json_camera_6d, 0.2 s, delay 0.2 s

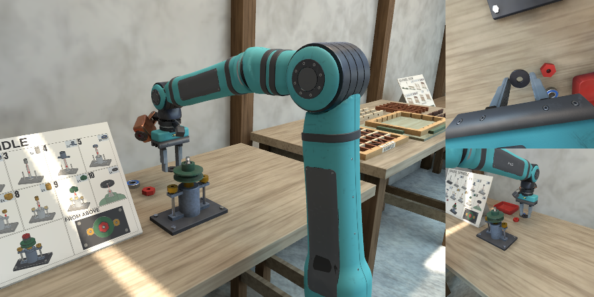R -162 55 1154, 0 95 30, -75 20 -63, 41. Base. Camera 489, 0 -95 -31
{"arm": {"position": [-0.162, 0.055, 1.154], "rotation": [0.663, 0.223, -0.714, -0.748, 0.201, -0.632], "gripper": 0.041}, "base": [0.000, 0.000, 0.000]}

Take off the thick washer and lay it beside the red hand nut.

{"arm": {"position": [-0.166, 0.113, 1.187], "rotation": [0.663, 0.229, -0.713, -0.748, 0.203, -0.632], "gripper": 0.031}, "base": [0.000, 0.000, 0.000]}
